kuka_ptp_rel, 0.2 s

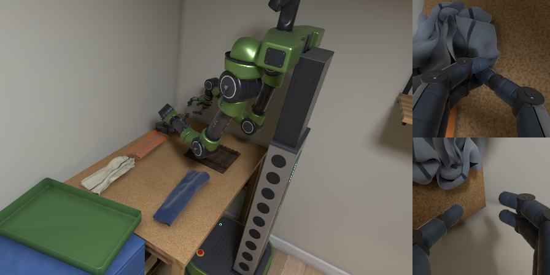R joints 10 2 117 2 -110 -10, 563 -288 145, 75 0 -67, 67 0 75, 40, tips 0 -29 146, 12 28 146, -12 28 146. L joints -23 16 82 43 -105 8, 518 -122 74, 25 -71 -66, -93 0 -36, 0, tips 0 2 144, 12 0 145, -12 -3 147. Torso joints 649. Base. Camera -251 1121 939, 37 -77 -52, -86 -50 13

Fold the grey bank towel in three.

R: GRIP(40.0)
L: PTP_REL {A1 0.08, A2 -1.33, A3 2.85, A4 -1.13, A5 -0.90, A6 1.30}
